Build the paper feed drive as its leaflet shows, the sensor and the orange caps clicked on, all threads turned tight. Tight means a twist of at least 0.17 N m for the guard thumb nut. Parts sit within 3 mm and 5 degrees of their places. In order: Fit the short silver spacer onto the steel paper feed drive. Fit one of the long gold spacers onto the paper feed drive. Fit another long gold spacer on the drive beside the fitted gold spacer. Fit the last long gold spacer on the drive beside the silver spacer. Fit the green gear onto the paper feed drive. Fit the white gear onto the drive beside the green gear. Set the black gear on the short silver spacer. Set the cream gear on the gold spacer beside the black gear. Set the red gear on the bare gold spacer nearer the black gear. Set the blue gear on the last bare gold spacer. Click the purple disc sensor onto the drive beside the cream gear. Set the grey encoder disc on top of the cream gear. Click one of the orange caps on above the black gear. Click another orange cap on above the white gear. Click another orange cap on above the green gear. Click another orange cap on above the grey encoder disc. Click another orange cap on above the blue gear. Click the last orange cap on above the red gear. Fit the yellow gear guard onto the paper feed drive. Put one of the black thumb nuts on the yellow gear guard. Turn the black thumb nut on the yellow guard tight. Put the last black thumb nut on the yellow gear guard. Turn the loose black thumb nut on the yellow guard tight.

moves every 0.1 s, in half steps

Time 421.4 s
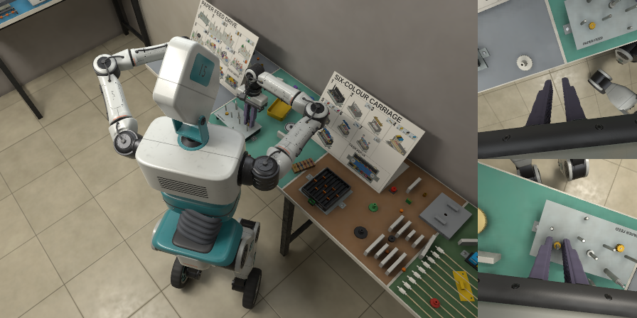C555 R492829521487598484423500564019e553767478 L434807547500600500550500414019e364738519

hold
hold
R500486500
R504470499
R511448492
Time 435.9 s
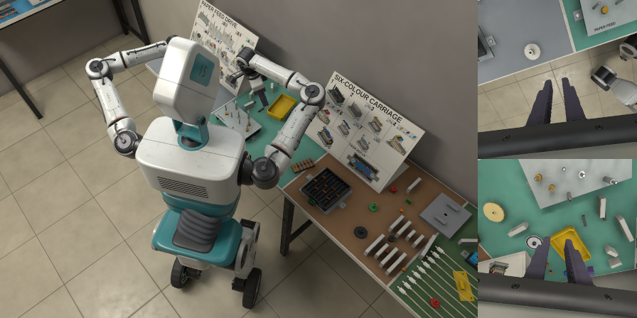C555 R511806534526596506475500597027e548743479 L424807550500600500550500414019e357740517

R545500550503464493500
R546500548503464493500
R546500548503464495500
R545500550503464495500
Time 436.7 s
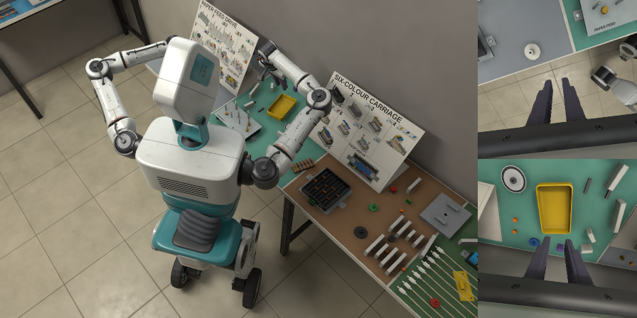C555 R531805556524594525428500569027e554746475 L424807550500600500550500414019e357740517

R542500549505464495500
R542500549505468497500
R540498547505472497500
R534500536504484497500
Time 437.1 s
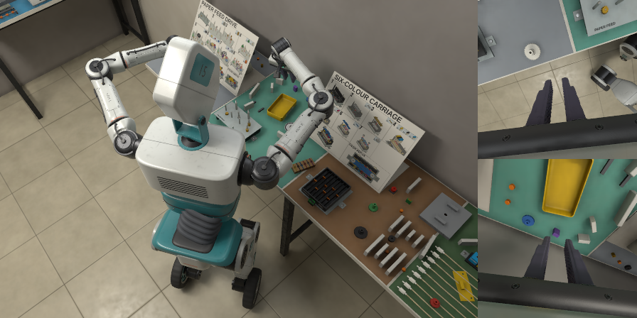C555 R540805566520592533414500551027e555749475 L424807550500600500550500414019e357740517

R523502524
R511500512
hold
hold
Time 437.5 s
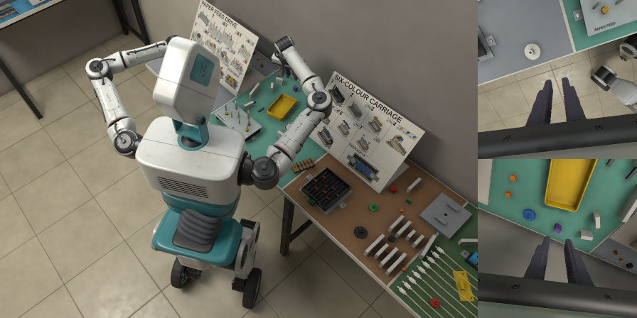C555 R542806569520592534414500550027e554750476 L424807550500600500550500414019e357740517

R500500500
hold
R502500500 B500500501
L498500500 B500500503
R504500497 L496500499 B500500504
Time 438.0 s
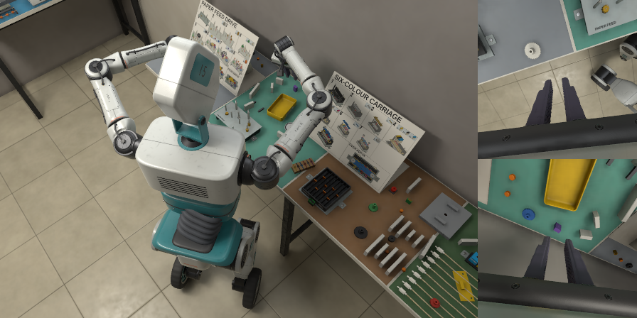C555 R542806569520592534413500550027e554750476 L423807550500600500551500414019e356740516

R505500495 L494500499500498500500 B500500506
R509500494500502500500 L494500499 B500500507
R513500491 L492500500500498500500 B500500509
R516500489500504500500 L492500500 B500500511
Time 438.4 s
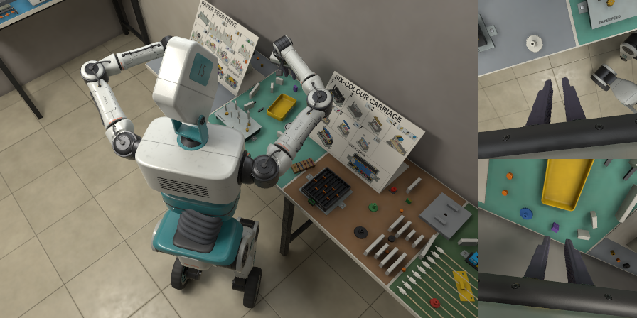C555 R541806570519592534413500549027e555750477 L419807549500600500554500416019e353740514

R518500488500504500500 L494500499500498500500 B500500512
R520500488500504500500 L494500499 B500500513
R525500485500506500500 L494500499 B500500515
R527500480500506500500 L495500497500498500500 B500500517
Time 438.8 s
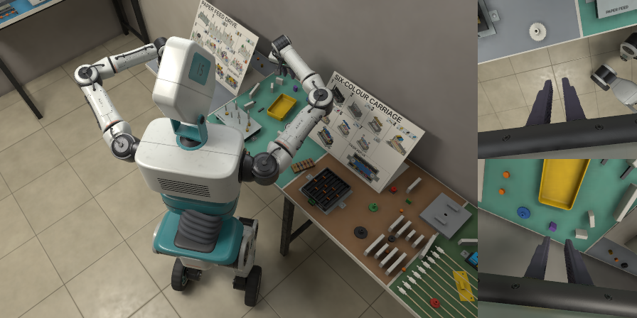C555 R539806571519592534413500548027e556750479 L412807548500600500559500419019e348741509

R529500480500506500500 L495500497 B500500518
R534500479498506500500 L494500499 B500500519
R538500476498506500500 B500500519
R538500474500506500500 L498500498 B500500520
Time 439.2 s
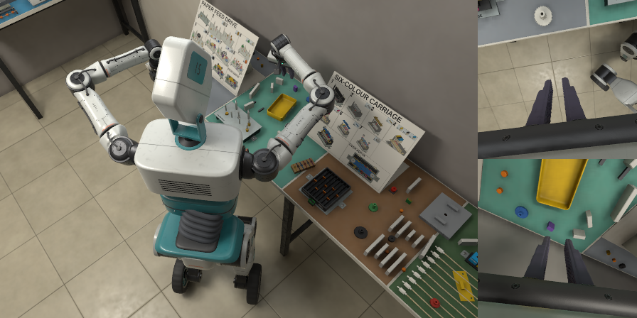C555 R538806572518592534412500547027e557750481 L404807545500600500564500423019e342741503

R540500474500508500500e525492473 L498500498 B500500521
R542500473500508500500e525492473 L496500499500498500500 B500500522
R542500473500508500500e527500472 L496500499 B500500523
R543500471500510500500 L496500499 B500500524
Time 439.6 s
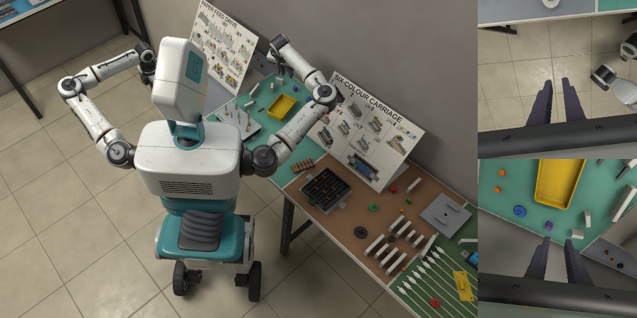C555 R537806572518592535412500547027e559749483 L396807542500600500569500428019e336741495

R545500471500510500500 B500500524
R549500468500510500500 B500500524
R551500467498510500500 B500500524
R551500467498510500500 B500500524
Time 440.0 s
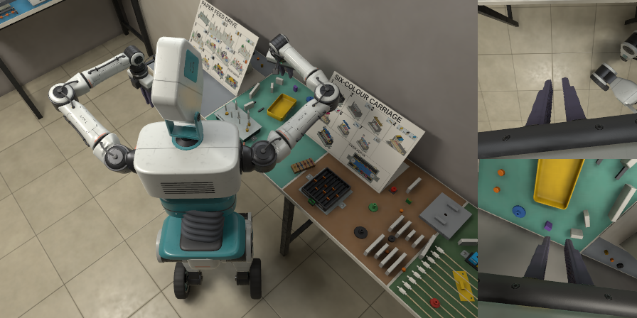C555 R537806573518592534412500547027e561750484 L385807537500600500575500434019e331741487

R549500468500508500500 B500500523
R549500468500508500500 B500500523
R549500468500510500500 B500500523
R547500470500510500500 B500500523
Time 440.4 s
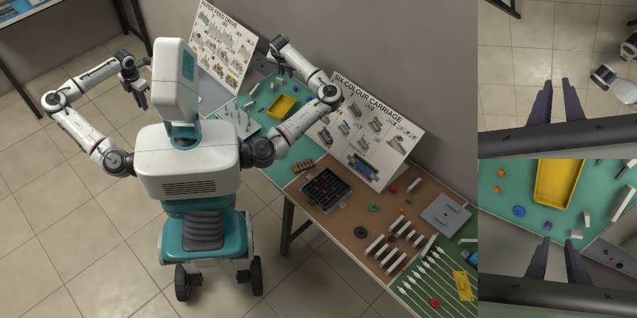C555 R537806572518592535412499547027e564752485 L377807533500600500579500439019e326741479

R547500470500510498500 B500500522
R547500470500510498500 L502500500 B500500522
R545500471498508500500 L502500502 B500500521
R544500473498508500500 L502500502 B500500520
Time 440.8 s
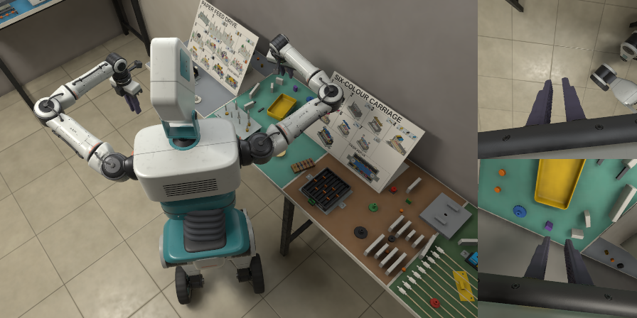C555 R537806572518592534412500547027e565753486 L370807528500600500583500445019e323741471

R544500473500508500500 L505500503 B500500518
R542500473500508500500 L505500503 B500500517
R540500474500508500500 L505500503500502500500 B500500516
R536500476500508500500 B500500515
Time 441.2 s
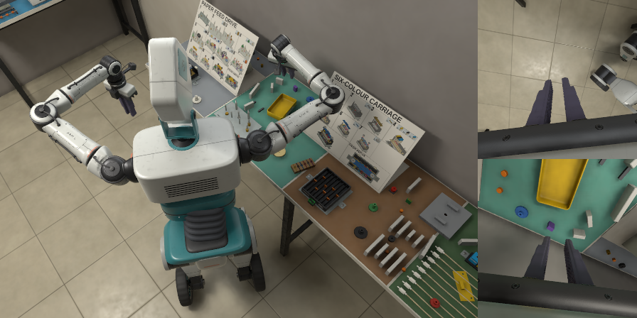C555 R538805572518592535412500548027e566755486 L366807525500600500586500448019e321741465

R533502479500508500500 L504500501 B500500514
R531502480498506500500 L505500503 B500500512
R529500482498504500500 L505500503500502500500 B500500510
R525500483500504500500 L505500503 B500500509
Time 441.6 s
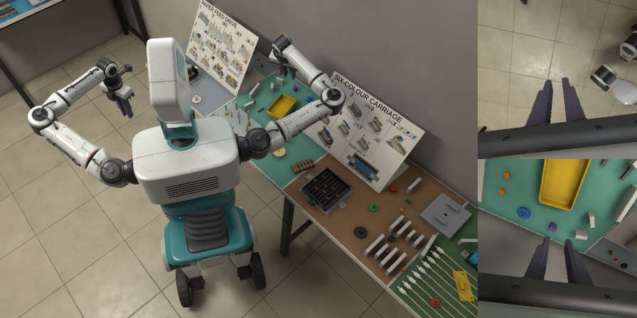C555 R540806571518592534412500548027e567757486 L363807523500600500587500451019e320741461

R522500485500506500500 L505500503 B500500508
R518500488 L505500505500502500500 B500500506
R515500491500502500500 L505500505 B500500504
R513500491500502500500 L505500505
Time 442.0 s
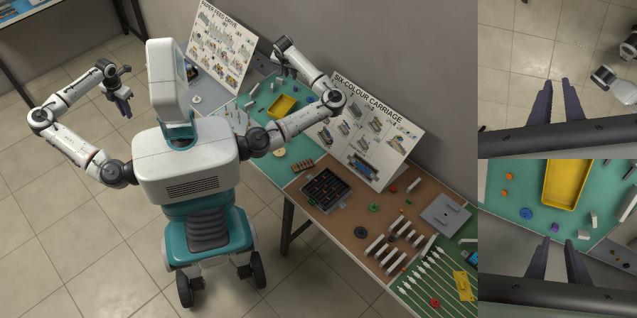C555 R541806570519592534413500549027e568758485 L362807522500600500587500451019e320741460

R511500494 L505500505500502500500
R507500494500502500500 L505500503
R504500497
hold
L500500502
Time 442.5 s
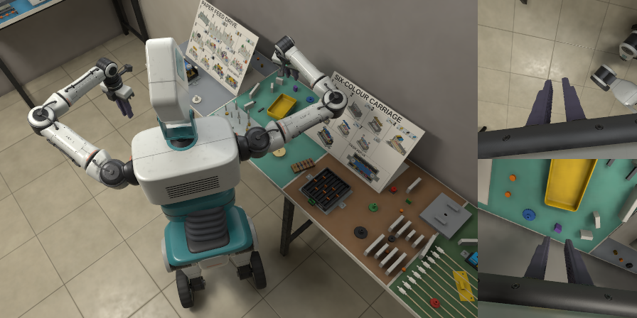C555 R542806569519592534413500550027e569758484 L363807523500600500587500450019e321741461

R500500500
hold
hold
R494500511
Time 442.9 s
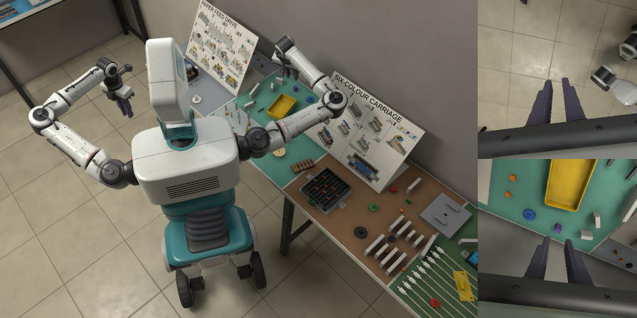C555 R542806569519592534413500550027e569758484 L363807523501600500587500450019e321741461

R488498521500502500496
R486500523496508503500
R487500519493516506500
R491502514489526506500
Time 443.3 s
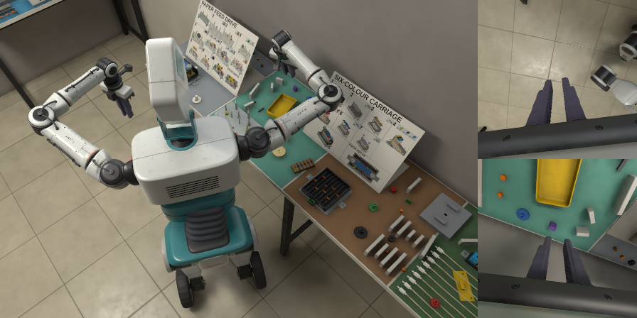C555 R540806573519594530417499556023e565756490 L363807523500600500587500450019e321741461

R492502510489532508500
R490502510488534511500
R490500510488534513500
R488500511490534512500
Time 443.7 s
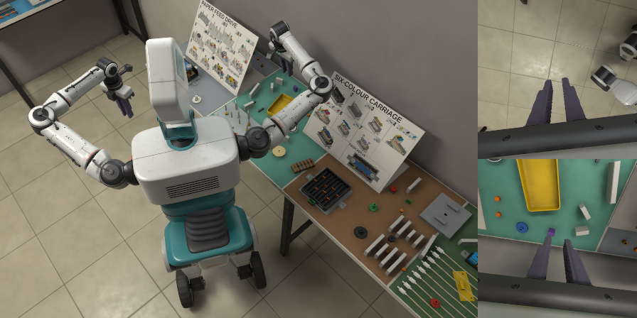C555 R537806576517598514436500577023e558754499 L363807523500600500587500450019e321741461

R488502511490534512500
R488502513492534512500
R488500513493534514500
R488500513495534515500
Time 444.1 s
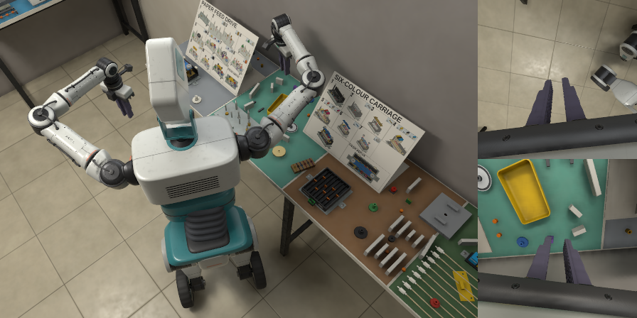C555 R534806579509600504459500591023e552753505 L363807523500600500587500450019e321741461

R488500513495532515500
R487500515495532515500
R487500515497534515500
R487500515497534515500
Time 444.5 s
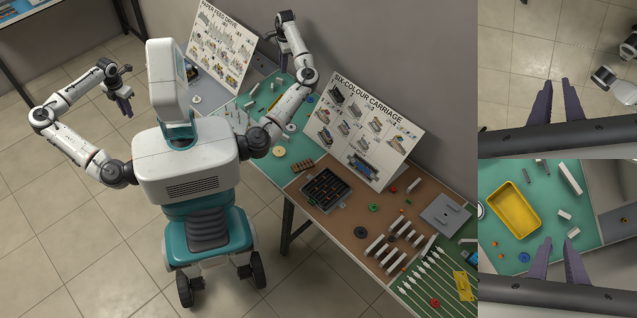C555 R532806582498600500484500599023e547753509 L363807523500600500587500450019e321741461

R487500515499534515500
R487500517501534516500
R487500517501534516500
R487500517501534516500
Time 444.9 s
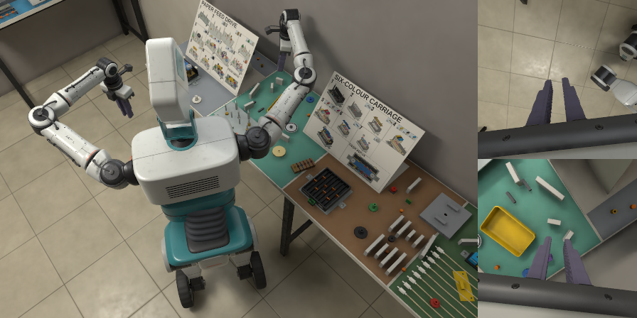C555 R529806585486599501510500599023e545754511 L363807523500600500587500450019e321741461

R486500519503534516500
R487498519503532516500
R488498521505532515500
R488498521507534515500
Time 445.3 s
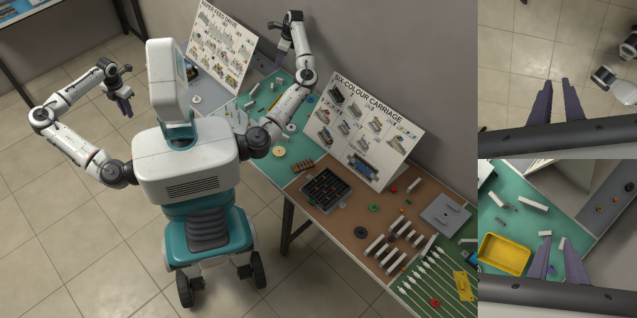C555 R526806590475596509535500594023e546755510 L363807523501600500587500450019e321741461

R490500520507534515500
R490500520507534515500e523504481
R488498521509534515500
R488498521511534514500
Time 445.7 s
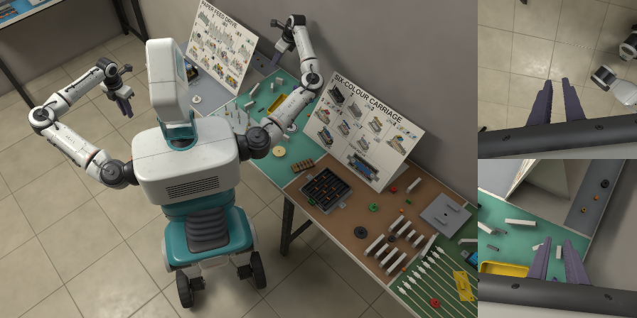C555 R523806594470593520556500583023e551757506 L363807523501600500587500450019e321741461

R492500520511534514500
R492500522511534512500
R492498522513534512500
R492498522513534512500
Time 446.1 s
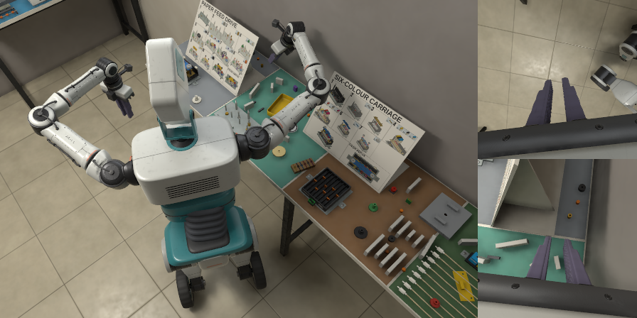C555 R521805599469587539578500563023e556759501 L363807523501600500587500450019e321741461

R494500522512534510500
R492502522514534509500
R492502522514532507500
R491506524509522504500
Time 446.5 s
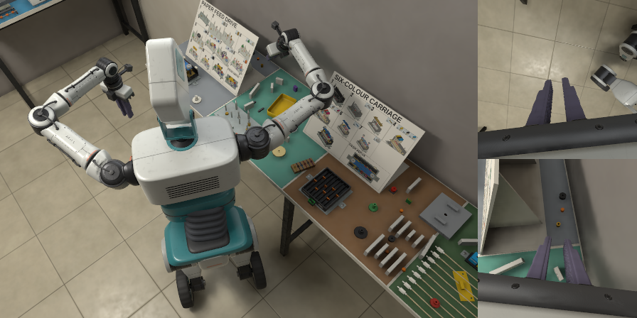C555 R520806604475581553591500542023e560761497 L363807523501600500587500450019e321741461

R489514527507512503500
R490522522
R493522514
R495514507500500500500
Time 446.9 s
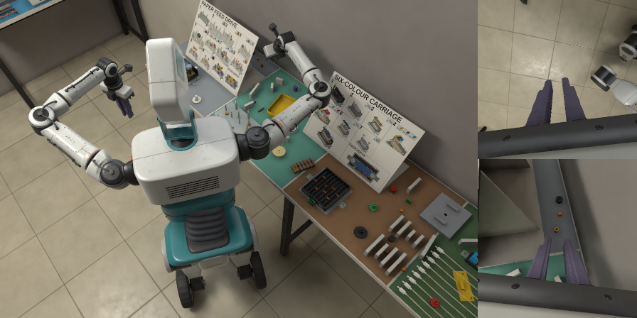C555 R517810608477580556592500539023e558762499 L363807523500600500587500450019e321741461

hold
R500500500
hold
R500500500
R497510507
R493520514
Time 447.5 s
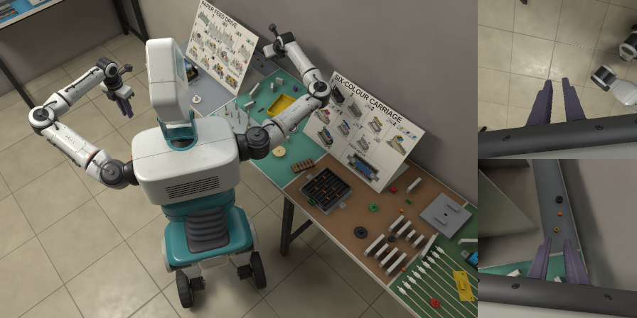C555 R517811609477580556592500539023e557762500 L363807523500600500587500450019e321741461

R490530520
R489536525
R489540527
R487538527
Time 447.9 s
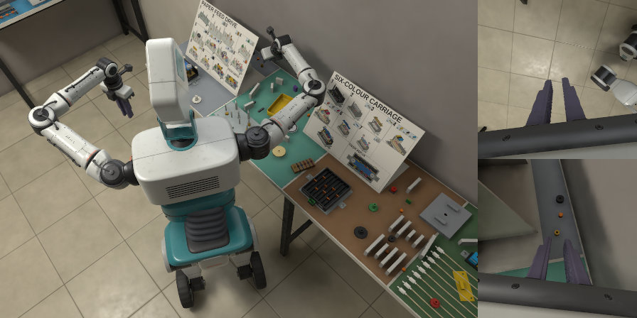C555 R515818613477580556592500539023e553765505 L363807523500600500587500450019e321741461

R487538527
R489538527e474510522
R489538527e473508520
R489538527
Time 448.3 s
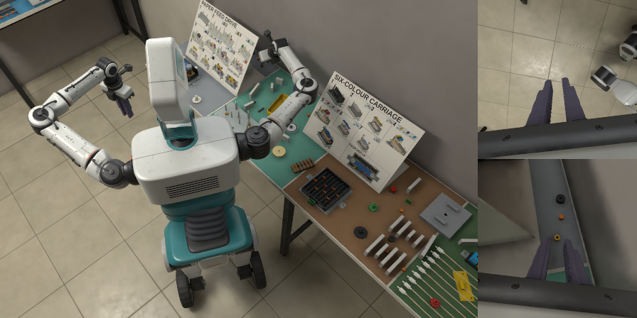C555 R512827620477580556592500539023e547767510 L363807523500600500587500450019e321740461

R489538527
R491534526
R494528520
R495520513
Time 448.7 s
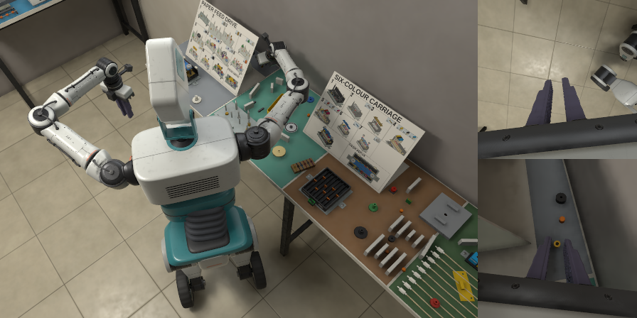C555 R510835625477580556592500539023e540771514 L363807523500600500587500450019e321741461

R497510507
hold
hold
R498500500500500500477
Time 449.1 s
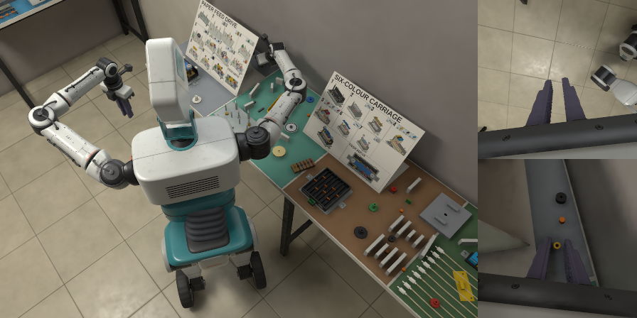C555 R510836626477580556592500539023e539772515 L363807523500600500587500450019e321741461

hold
R500500500
hold
hold
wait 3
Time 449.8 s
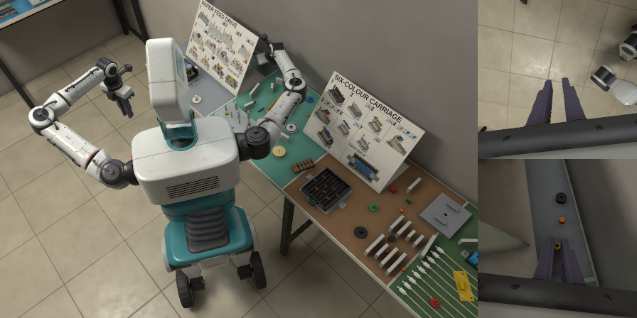C555 R510836626477580556592500539012e538772515 L363807523500600500587500450019e321741461

R503490493
R507478484
R511466475
R513458471
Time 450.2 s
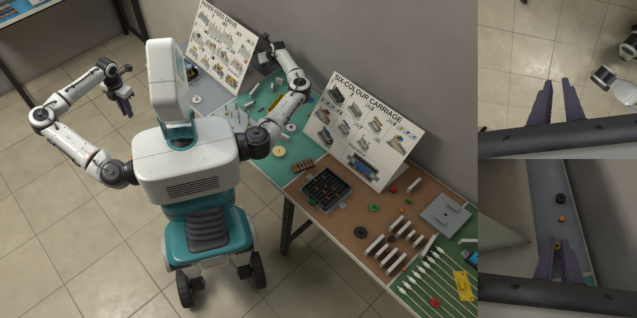C555 R511833624477580556592500539012e543770512 L363807523501600500587500450019e321741461

R512454469
R512456467
R512456467
R512454469
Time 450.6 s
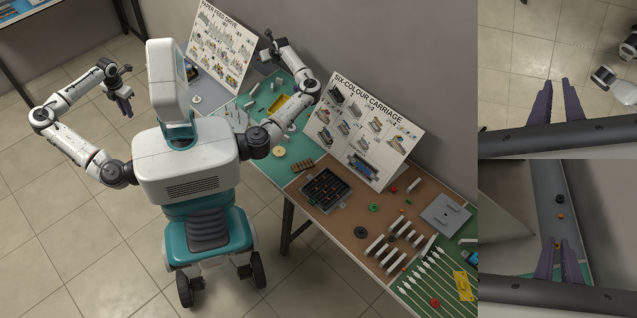C555 R514822616477579556592500539012e551765506 L363807523501600500587500450019e321741461

R514454469
R514454469
R511460473
R505466476
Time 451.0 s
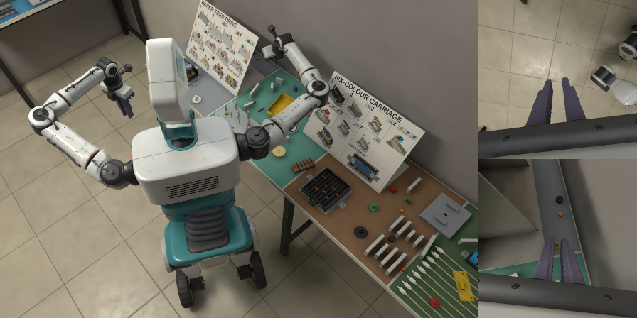C555 R517812609477579556592500538012e557762501 L363807523501600500587500450019e321741461

R497476474
R487486466500498500500
R474494442500488500500
R463496420500476500500
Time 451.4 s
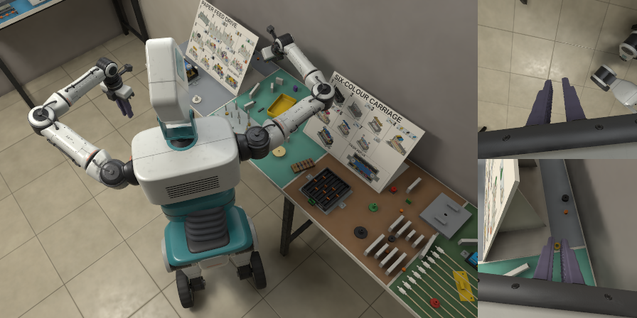C555 R514808600475579555591499542012e562762495 L363807523501600500587500450019e321741461

R456498405498470500500
R453502399498468500500
R450502396498466500500
R452502395498464500500
